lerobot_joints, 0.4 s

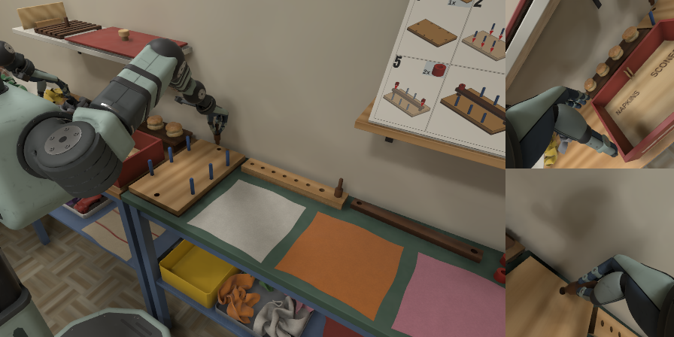R joints 111 -12 29 64 36 -6 5, 650 -27 107, 1 0 -100, 99 -14 1, 3, tips 13 28 105, 20 43 106, 5 45 105, -8 36 47. L joints 147 9 -67 131 -57 1 -45, 361 423 208, 0 0 -100, -100 0 0, 81, tips 13 10 103, 18 -89 104, 3 -89 105, -11 -90 102. Torso joints 722. Base. Camera -165 -699 694, 69 44 -58, 55 -84 2
{"right_j1.pos": 110.9, "right_j2.pos": -12.2, "right_j3.pos": 29.3, "right_j4.pos": 63.8, "right_j5.pos": 36.4, "right_j6.pos": -6.2, "right_j7.pos": 5.0, "right_grip.pos": 4, "right_thumb_x.pos": 12.6, "right_thumb_y.pos": 28.1, "right_thumb_z.pos": 104.6, "right_index_x.pos": 20.4, "right_index_y.pos": 43.2, "right_index_z.pos": 105.8, "right_middle_x.pos": 5.0, "right_middle_y.pos": 44.9, "right_middle_z.pos": 104.9, "right_ring_x.pos": -8.3, "right_ring_y.pos": 35.8, "right_ring_z.pos": 46.6, "left_j1.pos": 147.1, "left_j2.pos": 9.0, "left_j3.pos": -66.5, "left_j4.pos": 130.7, "left_j5.pos": -57.2, "left_j6.pos": 1.1, "left_j7.pos": -45.2, "left_grip.pos": 100, "left_thumb_x.pos": 12.6, "left_thumb_y.pos": 10.3, "left_thumb_z.pos": 103.3, "left_index_x.pos": 17.8, "left_index_y.pos": -89.0, "left_index_z.pos": 104.3, "left_middle_x.pos": 3.4, "left_middle_y.pos": -89.5, "left_middle_z.pos": 105.3, "left_ring_x.pos": -10.6, "left_ring_y.pos": -90.1, "left_ring_z.pos": 102.1, "t1.pos": 721.6, "forward.pos": 0.0, "left.pos": 0.0, "turn_left.pos": 0.0}

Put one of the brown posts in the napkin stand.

{"right_j1.pos": 108.9, "right_j2.pos": -13.1, "right_j3.pos": 28.4, "right_j4.pos": 60.6, "right_j5.pos": 36.3, "right_j6.pos": -8.1, "right_j7.pos": 4.0, "right_grip.pos": 0, "right_thumb_x.pos": 16.5, "right_thumb_y.pos": 41.8, "right_thumb_z.pos": 100.3, "right_index_x.pos": 18.7, "right_index_y.pos": 37.1, "right_index_z.pos": 103.8, "right_middle_x.pos": 4.7, "right_middle_y.pos": 41.3, "right_middle_z.pos": 102.6, "right_ring_x.pos": -8.3, "right_ring_y.pos": 35.8, "right_ring_z.pos": 46.5, "left_j1.pos": 147.1, "left_j2.pos": 9.0, "left_j3.pos": -66.5, "left_j4.pos": 130.7, "left_j5.pos": -57.2, "left_j6.pos": 1.1, "left_j7.pos": -45.3, "left_grip.pos": 100, "left_thumb_x.pos": 12.6, "left_thumb_y.pos": 10.3, "left_thumb_z.pos": 103.3, "left_index_x.pos": 17.8, "left_index_y.pos": -89.0, "left_index_z.pos": 104.3, "left_middle_x.pos": 3.4, "left_middle_y.pos": -89.5, "left_middle_z.pos": 105.3, "left_ring_x.pos": -10.6, "left_ring_y.pos": -90.1, "left_ring_z.pos": 102.1, "t1.pos": 721.6, "forward.pos": 0.0, "left.pos": 0.0, "turn_left.pos": 0.0}
